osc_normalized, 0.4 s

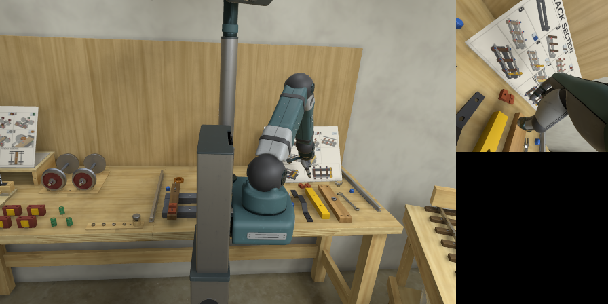R 363 557 117, 35 7 -93, 12 99 12, 28, tips 15 17 124, 15 77 125, 7 43 74. Base. Camera -94 -879 781, 4 93 -37, 100 -3 4

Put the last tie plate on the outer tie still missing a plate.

[0.000, 0.000, 0.000, 0.000, 0.000, 0.000, 0.42, 0.000, 0.000, 0.000, 0.000, 0.000, 0.000, 0.000, 0.000, 0.000, 0.324, 0.000, 0.002]
